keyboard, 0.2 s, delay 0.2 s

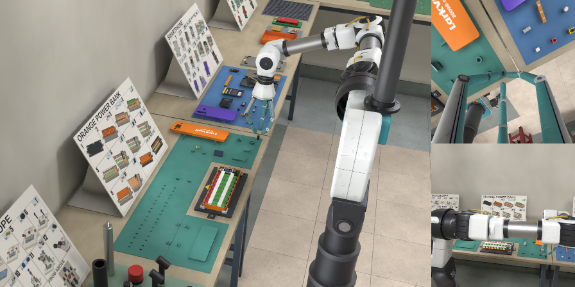R 235 1181 1915, 0 100 0, 97 0 25, 20, tips 0 -16 199, 14 8 200, -14 8 199. Base. Camera 1227, 3 55 84, 100 -6 0

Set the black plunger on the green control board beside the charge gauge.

> f11 w1
